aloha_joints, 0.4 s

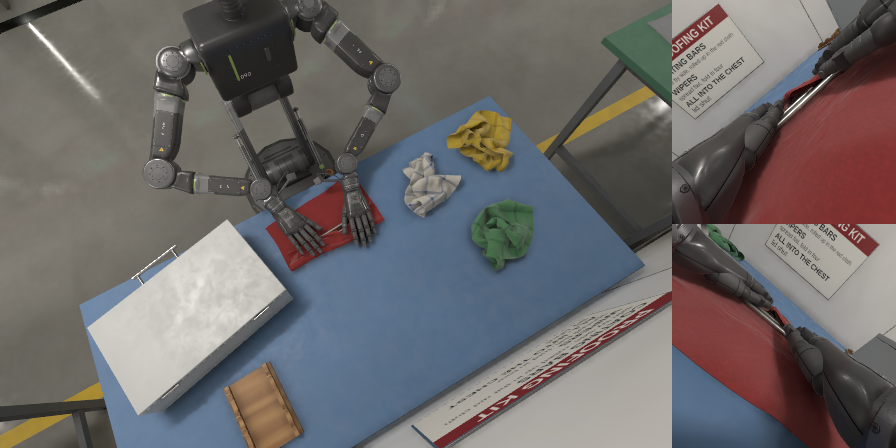R joints 61 38 -86 98 4 -46 78, 570 -100 812, 37 12 -92, 89 24 39, 30, tips 55 104 74, 27 143 97, 4 154 101, -17 146 96, -40 124 84. L joints 64 28 -90 83 -3 -42 87, 622 59 803, 43 -13 -89, -87 21 -45, 30, tips 55 -103 74, 27 -144 97, 4 -153 102, -17 -144 98, -40 -123 85. Torso joints 286. Base. Camera 1054 -152 2019, -36 12 -92, 46 88 -6
[1.120, 0.487, -1.579, 1.449, -0.044, -0.727, 1.512, 0.31, 0.055, -0.103, 0.074, 0.027, -0.144, 0.097, 0.004, -0.153, 0.102, -0.017, -0.144, 0.098, -0.040, -0.123, 0.085, 1.057, 0.671, -1.496, 1.705, 0.065, -0.795, 1.354, 0.31, 0.055, 0.104, 0.074, 0.027, 0.143, 0.097, 0.004, 0.154, 0.101, -0.017, 0.146, 0.096, -0.040, 0.124, 0.084, 0.286, 0.000, 0.000, 0.000]

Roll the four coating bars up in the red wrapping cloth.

[1.121, 0.481, -1.587, 1.439, -0.036, -0.731, 1.504, 0.32, 0.050, -0.103, 0.077, 0.027, -0.144, 0.097, 0.004, -0.153, 0.103, -0.017, -0.144, 0.098, -0.040, -0.123, 0.085, 1.043, 0.688, -1.498, 1.751, 0.052, -0.823, 1.364, 0.30, 0.055, 0.104, 0.074, 0.027, 0.144, 0.097, 0.004, 0.154, 0.101, -0.017, 0.143, 0.099, -0.040, 0.124, 0.084, 0.286, 0.000, 0.000, 0.000]
